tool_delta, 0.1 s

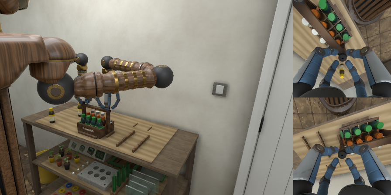R -229 443 1161, -1 100 0, -3 0 100, 40, tips 0 -30 179, 29 0 179, 0 30 179, -30 0 179. L -417 443 1257, -1 100 0, -31 0 -95, 39, tips 0 30 179, 30 0 179, 0 -29 178, -30 0 179. Base. Camera 1497, 1 30 95, 100 -5 0

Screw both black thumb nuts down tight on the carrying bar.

R500500500501500455499t500500500i500500499m500500499r500500500 L500500500499500455499t500500500i500500499m500500500r500500500 B500500500
